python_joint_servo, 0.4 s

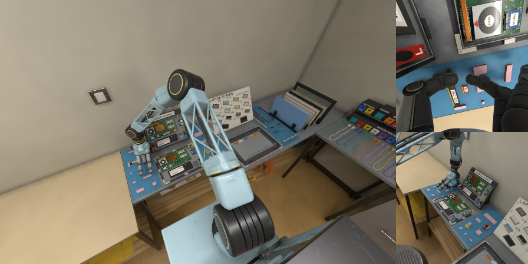R joints 7 63 37 94 -45 45 -117, 710 230 26, -9 2 -100, -97 21 9, 15, tips 0 -20 158, 30 124 157, 0 18 160, -30 124 157. Torso joints 563. Base. Camera 12 168 935, 62 -30 -72, -44 -90 0
arm.servo_j([0.121, 1.092, 0.646, 1.633, -0.790, 0.782, -2.050])
arm.gripper.move(0.015)
arm.move_thumb(0.000, -0.020, 0.158)
arm.move_index(0.030, 0.124, 0.157)
arm.move_middle(0.000, 0.018, 0.160)
arm.move_ring(-0.030, 0.124, 0.157)
torso.move(0.563)
base.move(0.000, 0.000, 0.000)

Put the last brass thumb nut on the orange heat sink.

arm.servo_j([0.138, 1.117, 0.670, 1.590, -0.827, 0.828, -2.211])
